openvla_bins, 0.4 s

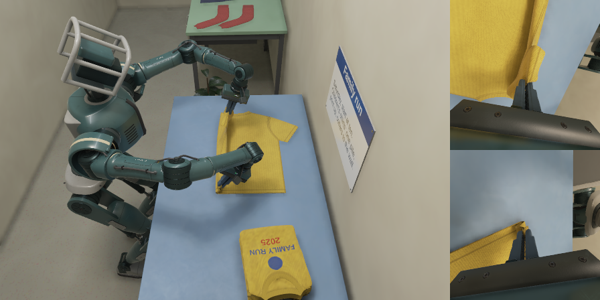R -12 131 1373, -53 58 62, -85 -37 -37, 5. L 17 -172 1559, -28 67 69, -96 -21 -19, 3. Base. Camera 1906, -3 -69 -72

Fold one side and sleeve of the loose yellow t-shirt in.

121 126 125 128 136 120 15 104 120 120 127 142 114 0 128 128 128
